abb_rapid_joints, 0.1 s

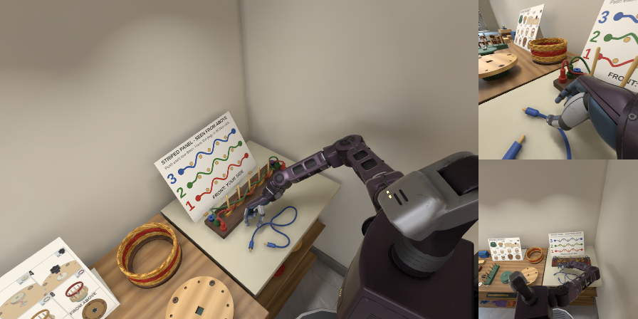R joints 61 61 -96 92 140 -23 -25, 463 -158 52, -24 62 -75, 93 36 0, 15, tips 12 20 104, 13 59 105, 6 37 62, -8 34 55, -18 33 50. Torso joints 651. Base. Camera 155 301 908, 43 -59 -68, -84 -53 -8
MoveAbsJ [61.3,60.9,-95.9,91.7,139.8,-23.0,-25.4], vmax, fine, tool0;
g_MoveTo 15.3;
Set_thumb [12.5,19.9,104.1];
Set_index [12.9,58.7,105.0];
Set_middle [5.6,36.9,62.0];
Set_ring [-8.5,34.2,55.5];
Set_little [-17.5,33.2,50.2];
Set_torso [651.4];
Set_base [0.0,0.0,0.0];

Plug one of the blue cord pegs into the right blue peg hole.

MoveAbsJ [61.1,60.9,-95.7,91.7,139.5,-22.9,-24.9], vmax, fine, tool0;
g_MoveTo 15.6;
Set_thumb [12.6,19.9,104.1];
Set_index [13.3,58.9,104.9];
Set_middle [5.6,36.7,61.6];
Set_ring [-8.5,34.2,55.4];
Set_little [-17.2,33.2,50.4];
Set_base [-0.1,0.1,0.0];
